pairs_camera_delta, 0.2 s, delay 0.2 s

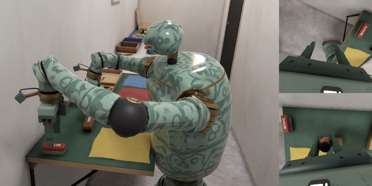R -264 35 1333, -40 88 26, -19 -36 91, 38. L -266 132 873, -5 93 37, -1 -37 93, 67. Base. Camera 674, 6 -93 -36

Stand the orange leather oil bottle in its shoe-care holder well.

R: position x=-8 y=-36 z=+91 rotation rx=+0.2 ry=+3.2 rz=+1.0 grip=-2 | L: position x=+0 y=+0 z=+0
